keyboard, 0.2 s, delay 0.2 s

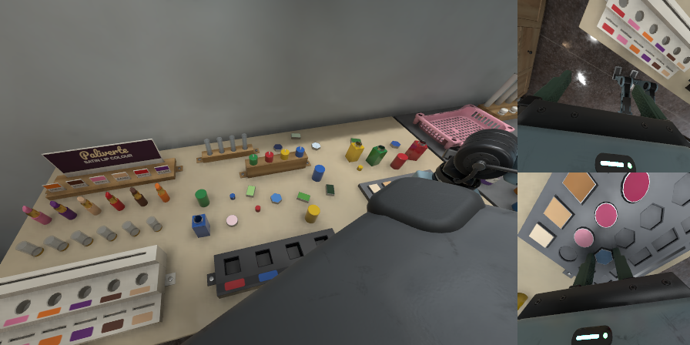R 400 455 252, -1 100 1, 96 1 -29, 33. L -422 282 -99, 0 100 0, 85 0 53, 110. Base. Head -32 50. Camera 1260, 0 77 64, 100 0 0

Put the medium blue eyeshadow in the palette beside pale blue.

R> a23 r18 w11 q2
